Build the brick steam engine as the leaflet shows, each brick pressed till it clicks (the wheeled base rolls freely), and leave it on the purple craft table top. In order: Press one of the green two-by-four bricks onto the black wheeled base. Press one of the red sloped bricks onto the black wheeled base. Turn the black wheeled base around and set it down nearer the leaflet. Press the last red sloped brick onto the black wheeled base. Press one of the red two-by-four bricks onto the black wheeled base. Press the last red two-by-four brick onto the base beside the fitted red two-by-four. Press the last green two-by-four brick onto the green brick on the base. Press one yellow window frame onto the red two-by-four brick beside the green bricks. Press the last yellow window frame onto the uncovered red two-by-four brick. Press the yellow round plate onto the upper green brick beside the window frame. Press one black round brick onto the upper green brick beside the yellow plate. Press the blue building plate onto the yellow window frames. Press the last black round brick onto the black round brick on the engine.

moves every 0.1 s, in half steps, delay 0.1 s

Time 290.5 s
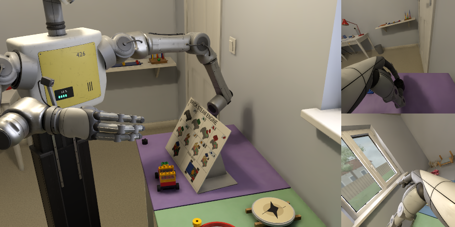C524 R472580432584525547552483416104t509490633i525612635m507613635r489613631e344621431 L552706683526594521563500423013t516470622i521429623m507452568r489454561e526580646

L501392475t503480493
L497398460498494501500
L492404448494488505500
L491408437492484506500
L492412433492482506500
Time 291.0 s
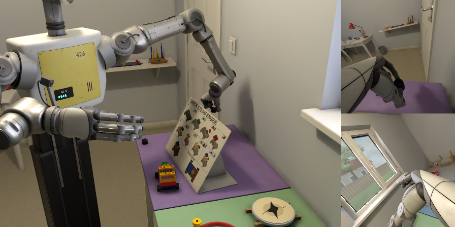C524 R472580432584525547552483416104t509490633i525612635m507613635r489613631e344621431 L552679675524595521567499426014t516470621i521429623m507451567r489454560e519557652

L490416433492480506500
L489418430492478506500
L487418428490478505500
L486420425490478505500
L481424422492480506500
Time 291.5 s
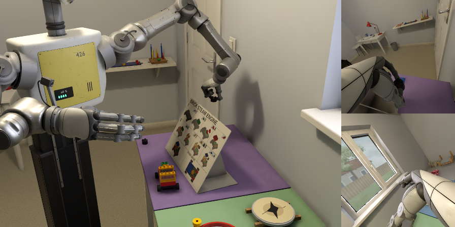C524 R472580432584525547552483416104t509490633i525612635m507613635r489613631e344621431 L550656657517597517579497439014t516470621i521429623m507451567r489454560e512545656

L474430418492482506500
L464440415493482504500
L456450413495482503500
L447464410495484503500
L439480410497484503500
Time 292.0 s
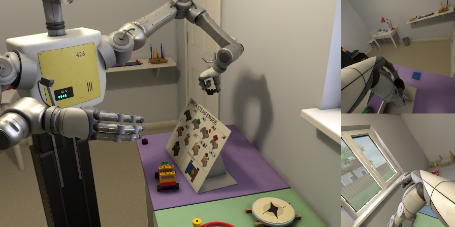C524 R472580432584525547552483416104t509490633i525612635m507613635r489613631e344621431 L542640635511598514588496453014t516470621i521429623m507451567r489454560e508540658

L429498413497486503500
L424514418497488503500t505480494
L420528425498488501500t505480494
L418538431499488502500t505480494
L416546436500490500500t506480493
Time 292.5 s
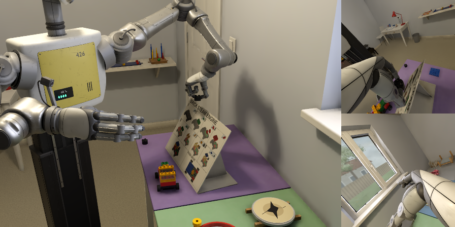C524 R472580432584525547552483416104t509490633i525612635m507613635r489613631e344621431 L524640613509599513593497464014t516470621i521429623m507451567r489454560e513543655

L418552439502492501500t506480493e549544460
L418556439502494501500t506480494e554550449
L420558439504494499500t506480494
L421562442506496500500t506480494
L425566443506496500500t506480493
